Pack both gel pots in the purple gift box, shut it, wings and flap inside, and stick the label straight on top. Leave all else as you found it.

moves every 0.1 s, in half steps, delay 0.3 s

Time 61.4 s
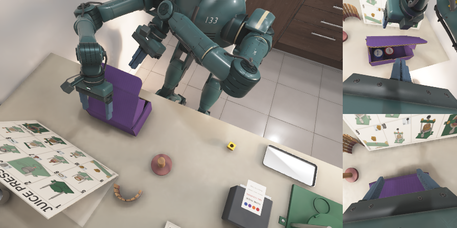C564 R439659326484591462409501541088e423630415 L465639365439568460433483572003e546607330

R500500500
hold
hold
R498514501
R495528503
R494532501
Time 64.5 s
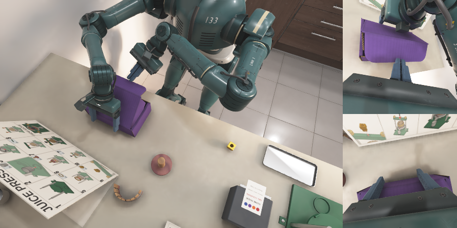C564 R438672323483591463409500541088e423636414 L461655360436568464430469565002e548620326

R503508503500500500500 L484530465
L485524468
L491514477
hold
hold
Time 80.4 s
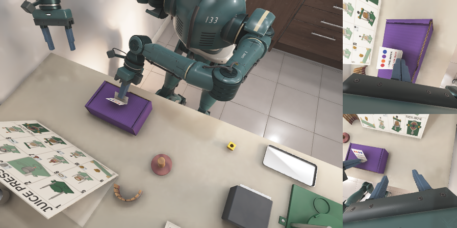C564 R402635382500587450400500502066e410627473 L453664349459580457536558573000e538614333

L501502502509500496500
L503504505514500493500
L504504509512500495500
L507500514
L510498519
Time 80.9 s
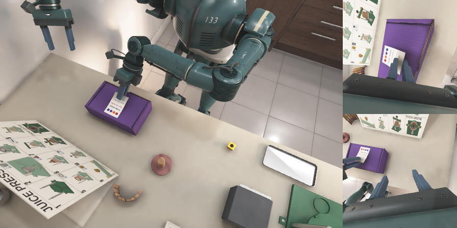C564 R402635382500587450400500502066e410627473 L452664348461583461537553576013e538615332

L512496519
L507496514
hold
hold
hold
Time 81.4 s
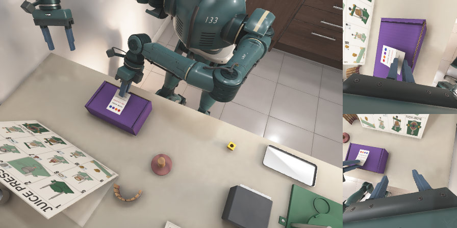C564 R402635382500587450400500502066e410627473 L455663352462585464538550578013e538614332

R517512463498486500483
R534526426499470498465
R540532411499464498500
R539530415497464497462
R540528421495464497500
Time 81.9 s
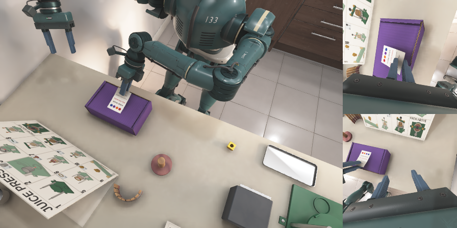C564 R406638374506586450400501490052e409628466 L454663353462585464538550578013e538614332

R541528425495466497466
R545526435497466497500
R547526443495464497500
R546526454495466497500
R548526462495466497500
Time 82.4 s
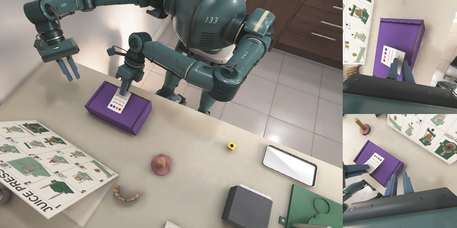C564 R417646353526584453410504457007e410632446 L454663353462585464538550578013e538614332

R552524471493466496500
R554524480493466496500
R553522484493466496500
R555524484495464497500
R553524484495464497500
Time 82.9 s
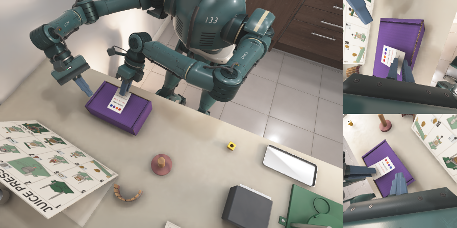C564 R432653343544581460429504429000e413637435 L454663353462585464538550578013e538614332

R553524486495466497500
R553524486493466494500
R548522487493468496500
R530514493497480497500
hold
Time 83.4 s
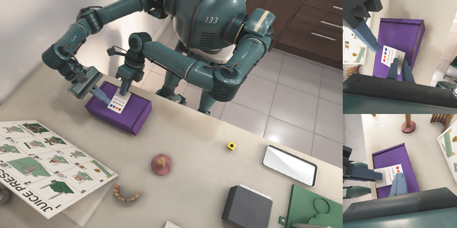C564 R447660339559577473457501410000e417642425 L454663353462585464538550578013e538614332

L500500500
hold
R500502500
R500512502
R499522504
R499524504
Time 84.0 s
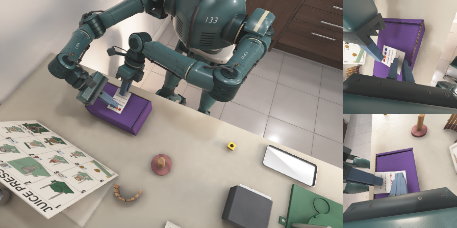C564 R451662338562575478465501406000e419643423 L455663353462585464538550578013e538614332

R500522502
R500516502
L500502500
L504500509
L508498516
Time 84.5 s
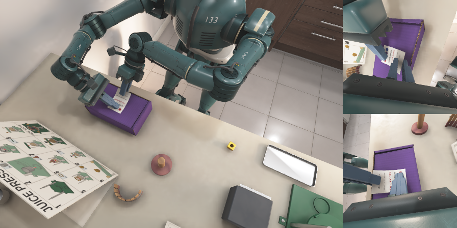C564 R450665339562575477465499406000e419645424 L455663353462585463538550578013e538614332

L509498521
L511498521500500500508
L520488521
L530476522500500498517
L544462515
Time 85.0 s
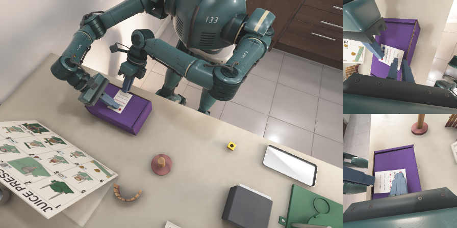C564 R450665339562575477465499406000e419645424 L457663357462585463538550578016e538613333

L556452505500500500520
L569448496
L573448487500500498525
L576448481
L573452480e570474482
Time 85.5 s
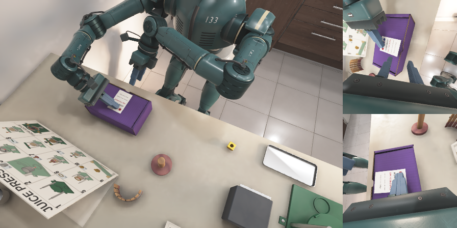C564 R450665339562575477465499406000e419645424 L473650360462585463538550578053e546607330

L544470488
L514492495
hold
hold
L498500500500500500500
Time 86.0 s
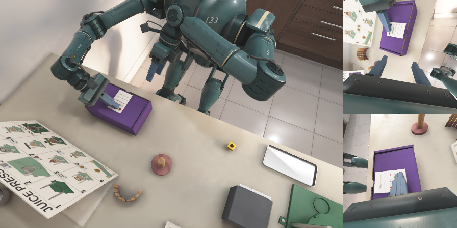C564 R450665339562575477465499406000e419645424 L485642357462585464538550578067e560602326

hold
hold
L496500499
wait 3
R500502502
R501490506
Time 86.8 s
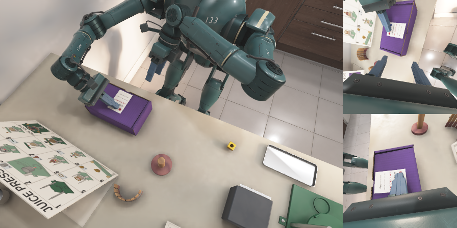C564 R450665339562575477465499406000e419645424 L484642357462585464538550578067e559602326

R512488526
R522494544
R515514532
R504524509
R500518500
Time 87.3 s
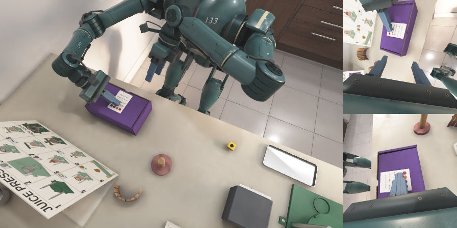C564 R453664344562576477465500406000e417646429 L484642357462585464538550578067e559602326

hold
R500500500
R503488503
R514486526
R522494546
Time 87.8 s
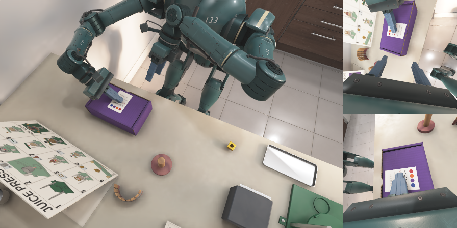C564 R453666346562575477465500406000e416647430 L484642357462585464538550578067e559602326

R514514534
R506526510
R500520498
R500514500
hold
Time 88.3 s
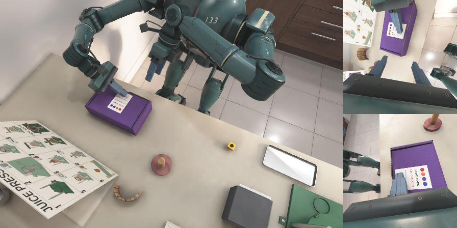C564 R457666352562575477465500406000e414648436 L484642357463585464538550578067e559602326

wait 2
R498490501503500503510
R493466502503500503523
R477450511500500500500
R458450521500500500530
R444454528
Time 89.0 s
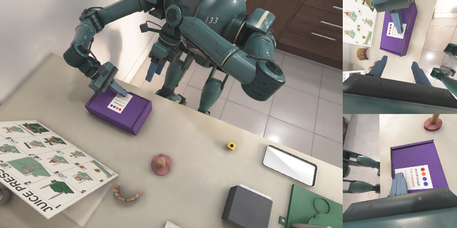C564 R456664353561576478465501406003e414646436 L484642357463585464538550578067e559602326

R440458529500500500526
R437458530
R439460531500498500523
R437460530
R444464528500500500500
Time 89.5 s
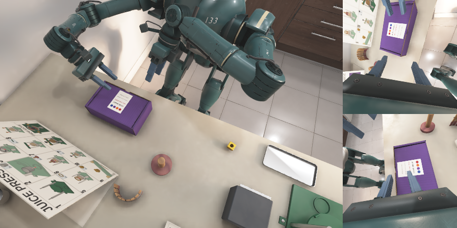C564 R443651359561576477465501406048e412640440 L484642357462585464538550578067e559602326

R465476518
hold
hold
hold
hold
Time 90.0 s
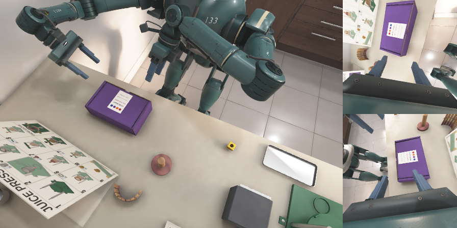C564 R429642365562576478465501406067e411636443 L484642357463585464538550578067e559602326

hold
hold
hold
hold
hold
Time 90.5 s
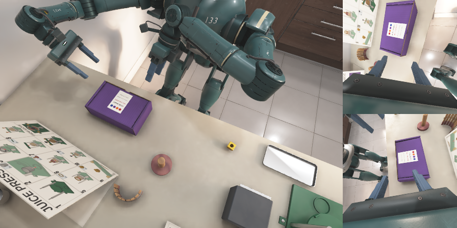C564 R430643365561576478465501406067e411636443 L484642357463585464538550578067e559602326

hold
hold
hold
hold
hold
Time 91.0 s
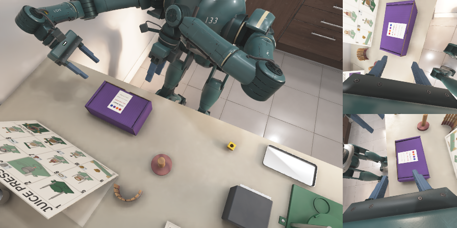C564 R430643365561576478465501406067e411636443 L484642357463585464538550578067e559602326

done
